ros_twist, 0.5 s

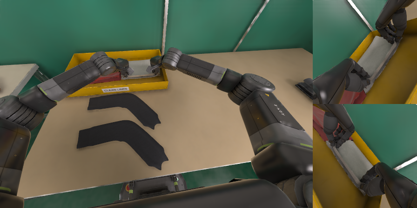R 663 -83 36, 23 0 -97, 90 39 22, 0, tips 15 39 125, 22 53 126, 5 53 125, -13 48 122, -28 50 109. L 661 92 37, 23 1 -97, -91 36 -21, 0, tips 17 -39 125, 23 -53 126, 3 -51 125, -13 -48 122, -28 -50 109. Base. Head -8 48. Camera 143 -11 466, 55 -9 -83, -14 -99 2

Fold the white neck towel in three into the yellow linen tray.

right_twist: {linear: {x: -0.009, y: 0.001, z: 0.002}, angular: {x: 0.00, y: 0.08, z: 0.00}}
right_gripper: {position: 0.044}
right_thumb: {thumb_x: -0.004, thumb_y: -0.083, thumb_z: 0.018}
right_index: {index_x: 0.002, index_y: 0.065, index_z: 0.008}
right_middle: {middle_x: -0.001, middle_y: 0.048, middle_z: 0.004}
right_ring: {ring_x: 0.001, ring_y: 0.048, ring_z: 0.000}
right_little: {little_x: 0.004, little_y: 0.042, little_z: -0.001}
left_twist: {linear: {x: -0.008, y: -0.001, z: 0.002}, angular: {x: -0.01, y: 0.08, z: 0.00}}
left_gripper: {position: 0.044}
left_thumb: {thumb_x: -0.005, thumb_y: 0.082, thumb_z: 0.018}
left_index: {index_x: 0.001, index_y: -0.069, index_z: 0.008}
left_middle: {middle_x: 0.000, middle_y: -0.052, middle_z: 0.004}
left_ring: {ring_x: 0.002, ring_y: -0.042, ring_z: -0.002}
left_little: {little_x: 0.002, little_y: -0.043, little_z: -0.002}
cmd_vel: {linear: {x: 0.000, y: 0.000}, angular: {z: 0.000}}
head: {pan: 0.00, tilt: 0.00}
